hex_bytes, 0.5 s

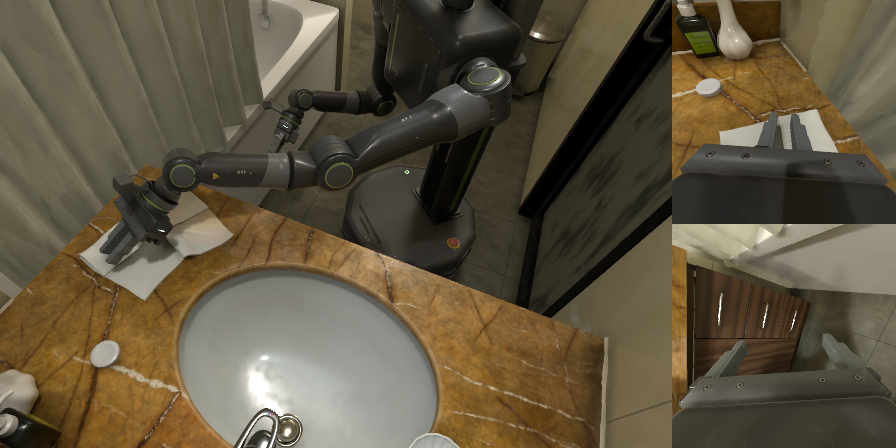R -170 958 931, -45 57 -69, -6 75 66, 110. L -393 681 407, -65 53 -55, -64 0 77, 18. Camera 1527, 3 81 58, 100 -4 0

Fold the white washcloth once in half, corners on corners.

8008008008008008000007017F88D97EB7F6810D52
